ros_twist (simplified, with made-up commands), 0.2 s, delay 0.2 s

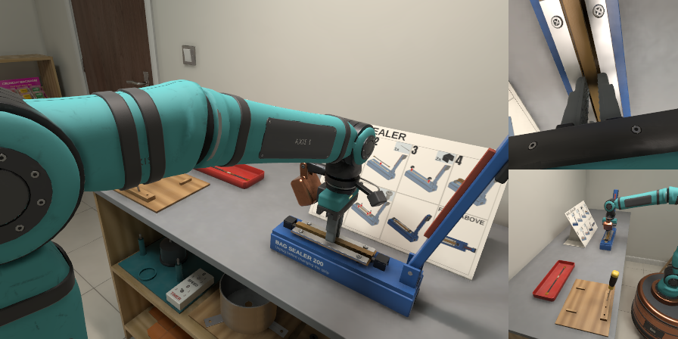R 570 -247 88, 0 1 -100, -96 29 1, 13. Base. Camera -42 -281 518, 85 32 -42, 36 -93 2

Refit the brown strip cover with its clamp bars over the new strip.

twist: {linear: {x: 0.000, y: 0.001, z: -0.002}, angular: {x: 0.00, y: 0.00, z: 0.00}}
gripper: {position: 0.000}
cmd_vel: {linear: {x: 0.000, y: 0.000}, angular: {z: 0.00}}
